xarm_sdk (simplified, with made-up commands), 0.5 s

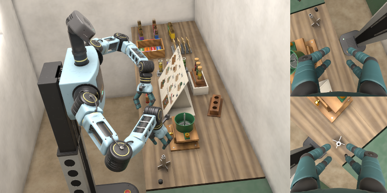R 381 -172 988, 14 15 -98, 72 -69 0, 36, tips 18 -26 131, 19 26 131, -19 26 131, -19 -26 131. L 312 88 1013, -16 -44 -89, -94 34 0, 41, tips 18 29 131, 19 -29 131, -19 -29 131, -19 29 131. Base. Camera 316 -1368 2175, 0 80 -60, 99 -6 -8
right.set_servo_cartesian([380.9, -172.3, 987.8, -179.9, -12.0, 46.0])
right.set_gripper_position(276)
right.move_thumb(18.4, -26.3, 131.0)
right.move_index(18.6, 26.2, 131.1)
right.move_middle(-18.6, 25.7, 131.2)
right.move_ring(-18.6, -26.1, 130.7)
left.set_servo_cartesian([311.7, 88.4, 1012.9, -180.0, -27.7, -109.8])
left.set_gripper_position(313)
left.move_thumb(18.3, 28.7, 131.2)
left.move_index(18.6, -28.6, 130.7)
left.move_middle(-18.6, -28.7, 131.1)
left.move_ring(-18.6, 28.9, 131.1)
base.move(0.0, 0.0, 0.0)

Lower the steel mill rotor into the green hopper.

right.set_servo_cartesian([383.3, -169.7, 987.3, -179.9, -11.9, 46.0])
right.set_gripper_position(272)
right.move_thumb(18.4, -26.4, 131.0)
right.move_index(18.6, 25.7, 131.1)
right.move_middle(-18.6, 26.1, 131.0)
right.move_ring(-18.6, -26.4, 130.7)
left.set_servo_cartesian([314.3, 91.1, 1011.9, -180.1, -27.9, -109.8])
left.set_gripper_position(315)
left.move_index(18.6, -28.7, 130.7)
left.move_middle(-18.6, -27.9, 130.3)
left.move_ring(-18.6, 29.0, 131.2)
base.move(-11.6, -9.7, -0.1)
